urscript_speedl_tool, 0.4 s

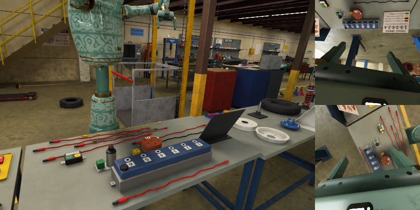R -162 -108 771, -33 94 -11, -30 0 95, 110. L 58 -116 1398, 13 82 -56, 97 0 22, 110. Base. Camera 627, 2 31 95, 100 -6 0

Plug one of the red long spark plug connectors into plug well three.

speedl(in_tool([0.000, 0.000, 0.000, 0.00, 0.00, 0.00]), a=5) # right
rq_move(0) # right
speedl(in_tool([0.000, 0.000, 0.000, 0.00, 0.00, 0.00]), a=5) # left
rq_move(0) # left
set_base([0.019, -0.101, 0.248])
